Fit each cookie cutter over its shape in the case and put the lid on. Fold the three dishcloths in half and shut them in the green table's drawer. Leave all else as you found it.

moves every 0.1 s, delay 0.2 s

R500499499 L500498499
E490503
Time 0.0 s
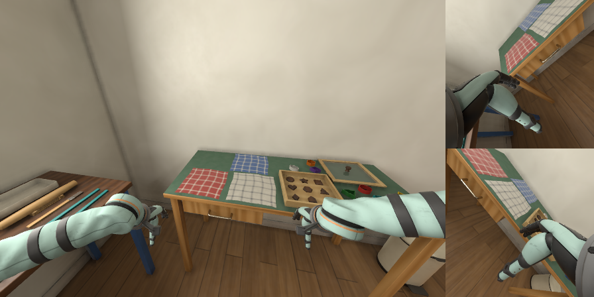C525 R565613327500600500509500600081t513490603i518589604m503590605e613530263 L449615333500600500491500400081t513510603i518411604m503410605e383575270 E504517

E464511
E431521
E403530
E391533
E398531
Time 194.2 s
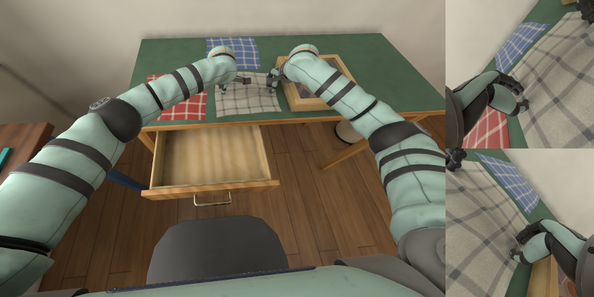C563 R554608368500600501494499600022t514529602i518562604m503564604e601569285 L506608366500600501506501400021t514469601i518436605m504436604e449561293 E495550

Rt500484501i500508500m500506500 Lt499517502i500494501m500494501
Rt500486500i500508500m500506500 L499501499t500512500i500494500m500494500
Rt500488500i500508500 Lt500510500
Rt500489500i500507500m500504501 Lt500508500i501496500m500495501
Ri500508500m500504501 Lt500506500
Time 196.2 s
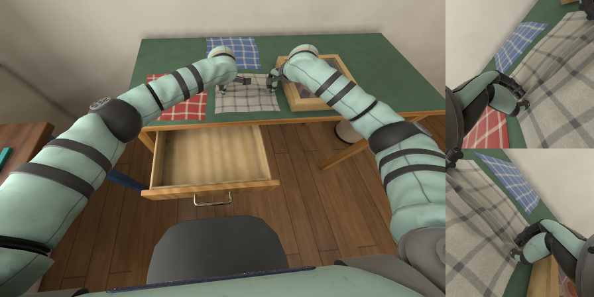C563 R554608368500600500493500600018t513526603i518554604m504559604e601569285 L506608365500600500506500400017t513474603i517446604m504443604e450561294 E495550

Rt500489501i500508501 L499502500t500509501i501491501
Rt500489501i500507501m500504501 Lt500507501i500492501m500495501
Rt500496501i500502501m500500501 Lt500501501i500498501m500500501
Rt500505500i500498500m500499500 Lt501492499i500503500m500501500
R500502499t501513498i500494499m500497499 Lt501482496i500510498m500505499
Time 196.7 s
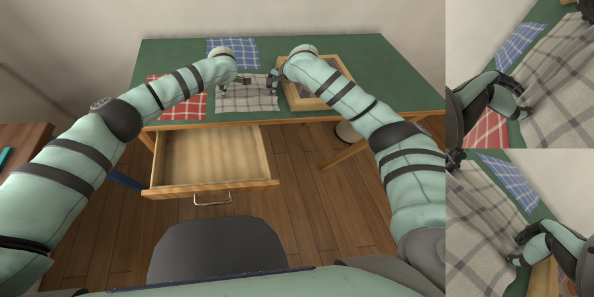C563 R554608368500600500494500600032t513517604i517562605m504562605e601569286 L506608366500600500506500400035t512484604i518438605m504437605e450561294 E495550

Rt502519496i500490498m500495499 Lt502473492i499516496m500508498
Rt502520494i500489497m500494498 L499502499t502476492i499517495m500508498
Rt502524491i500486496m500492498 Lt502485494i499515495m500508498
Ri500487496m500493498 Lt501492497i500509497m500506499
Rt501510496i499489497m500493499 Lt501494498i500508498m500505500
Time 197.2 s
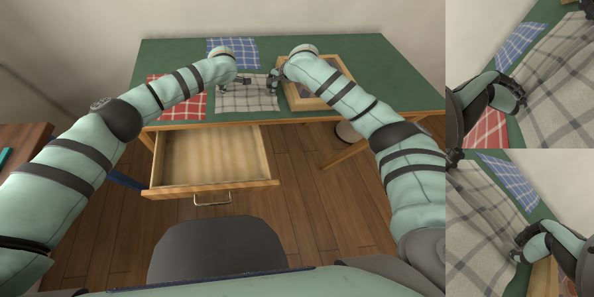C563 R554608368500600500494500600008t514535600i518554603m504557603e601569285 L506608366500600500506500400002t514461599i517450603m504444603e450561293 E495550

Rt501507498i499491498m500495500 L499501498t500496499
R499501499t500504499i499493498m500498500 Lt500500501i500505499m500502500
R500502499t500501501i500494499m500499501 L499502498t499503502i500503500m500501501
Rt500498502i500496500m500500501 Lt499505503i500502501
R500503499t499495503i500498500 Lt499506503i500501501m500500501
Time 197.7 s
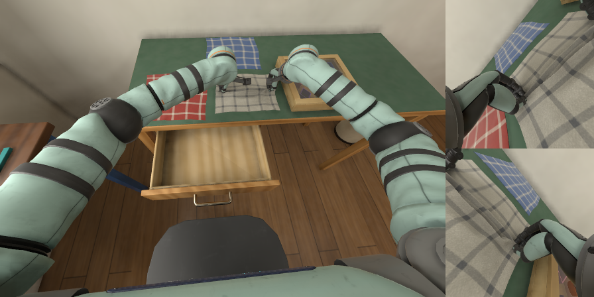C563 R554608368500600500494500600000t514539600i517551604m504551604e601570285 L506608366500600500506500400001t514462600i517450604m504447604e450561294 E495550

Rt499495502
Rt499496502i500499500 Lt500503501i501500500
R500502498t500496502i500500501m500501501 Lt500504501i500499500
Rt499494502i501504501m500500501 Lt500505502i500499501m500501501
R500503499t500501500i500499500 L499502498t500502501i500500501m500499500
